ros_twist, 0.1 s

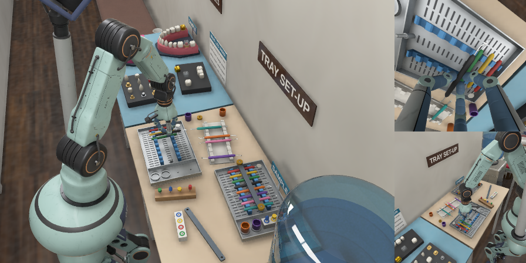R 261 290 65, 0 0 -100, -10 99 0, 12, tips 0 -16 146, 11 7 146, -11 7 146. Base. Camera 212 -934 1168, 10 73 -67, 99 -16 -2

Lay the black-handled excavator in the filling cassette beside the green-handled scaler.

twist: {linear: {x: -0.021, y: -0.004, z: -0.064}, angular: {x: 0.00, y: 0.00, z: 0.00}}
gripper: {position: 0.000}
thumb: {thumb_x: 0.000, thumb_y: 0.000, thumb_z: 0.000}
index: {index_x: 0.000, index_y: 0.000, index_z: 0.000}
middle: {middle_x: 0.000, middle_y: 0.000, middle_z: 0.000}
cmd_vel: {linear: {x: 0.000, y: 0.000}, angular: {z: 0.00}}
